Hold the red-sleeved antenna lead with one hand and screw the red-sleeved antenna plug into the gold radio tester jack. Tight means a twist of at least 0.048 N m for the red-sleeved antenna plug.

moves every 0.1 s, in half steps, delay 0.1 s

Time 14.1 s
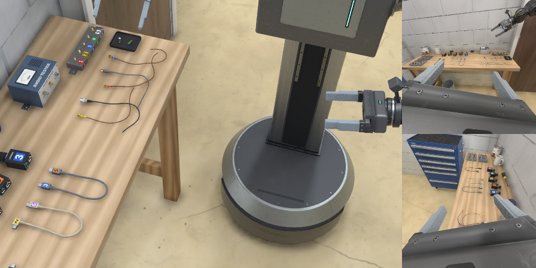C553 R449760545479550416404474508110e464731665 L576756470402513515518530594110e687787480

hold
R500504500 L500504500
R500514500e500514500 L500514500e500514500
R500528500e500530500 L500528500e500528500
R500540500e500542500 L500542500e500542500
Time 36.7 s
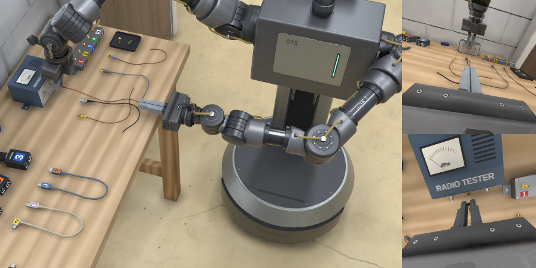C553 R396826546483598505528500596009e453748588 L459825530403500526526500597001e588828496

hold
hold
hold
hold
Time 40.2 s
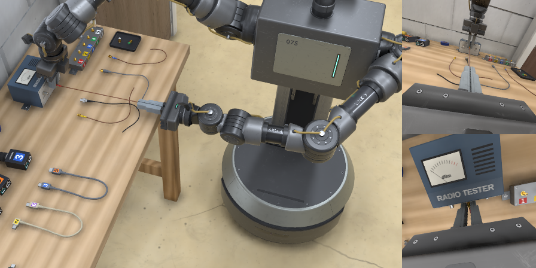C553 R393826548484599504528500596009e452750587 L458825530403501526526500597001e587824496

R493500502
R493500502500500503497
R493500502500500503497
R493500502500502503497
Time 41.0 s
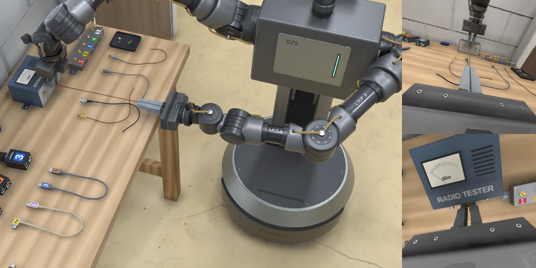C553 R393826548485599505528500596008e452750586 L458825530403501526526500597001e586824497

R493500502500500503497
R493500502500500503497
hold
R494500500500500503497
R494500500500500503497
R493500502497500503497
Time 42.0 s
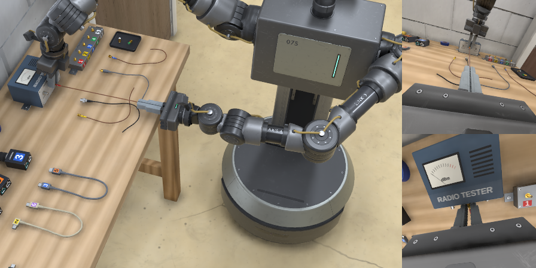C553 R392826549480598493528513595008e450751596 L458825530403501526526500597001e586824497

R496500502468500510500
R496502502467500511500
R494502500465502510500
R494502500465502510500
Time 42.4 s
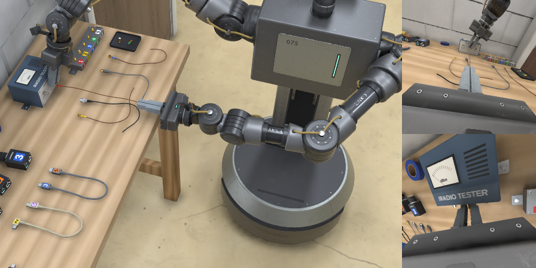C553 R392826548473592470526537589009e447759617 L458825530403501526526500597001e586824497

R494502500467500511500
R496502499467500511500
R494502498465500510497 L497500500
R496502499468502510497
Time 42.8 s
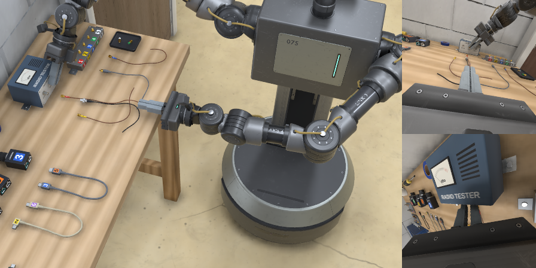C553 R392825549468580449522558578008e446773634 L459825530403500526526501597001e587824496

R497502497479502506497
R501502496493500502497 L498502499
hold
hold
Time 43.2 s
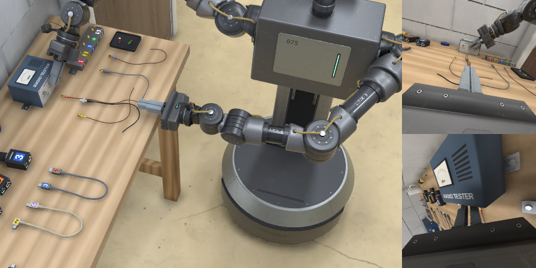C553 R392825549465572440521568570007e449779643 L458825530403500526526501597001e587824496

hold
R500500500500500500500
hold
hold
hold
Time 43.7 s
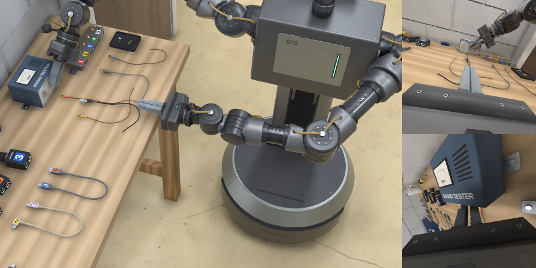C553 R392825549465572441521568570007e449778643 L458825530403500526526500597001e587824496

R501500498500500500508 L500500500
hold
hold
hold
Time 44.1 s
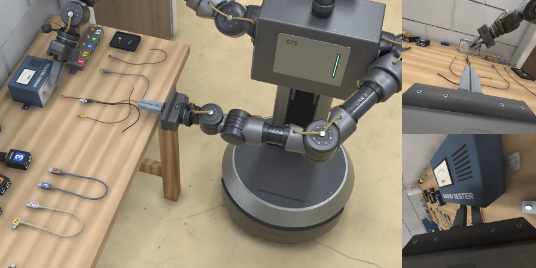C553 R392825549465572441521568570016e449778643 L458825530403501526526500597001e587824496

R508498499
R531494498
R559488492503500500500
R583484486507500498500
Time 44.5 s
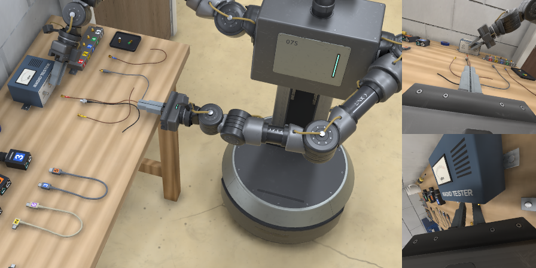C553 R395825548465572441521568570015e449778644 L458825530403501526526500597001e587824496

R598486481510500498500
R604490476510500498500
R604492473508500497500
R603492475508498497500
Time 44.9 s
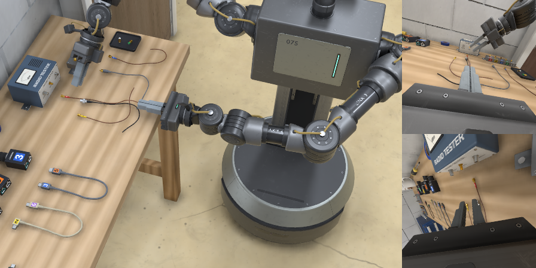C553 R414822544465576445522564574015e450773643 L458825530403500526526500597001e587824496

R604490473508498497500
R604490473508500497500
R601492473508500497500
R592494476508500497500
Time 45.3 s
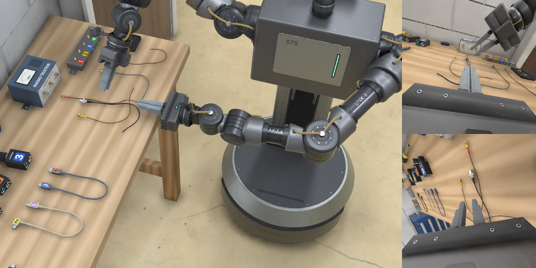C553 R435821539466579449523559577015e450764635 L458825530403500526526500597001e587824496

R576500475508498497500
R555512473505498497500
R532524475
R515528479503500497500
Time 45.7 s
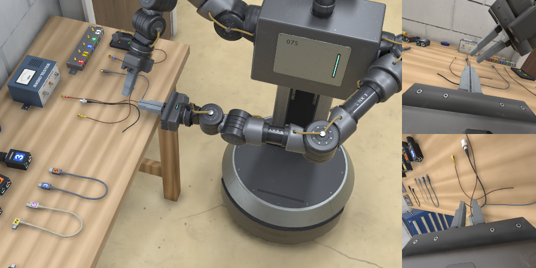C553 R451821534467582453523555580015e455750623 L459825530403500526526500597001e587824496

R505520485
R502508491
R501502498
hold
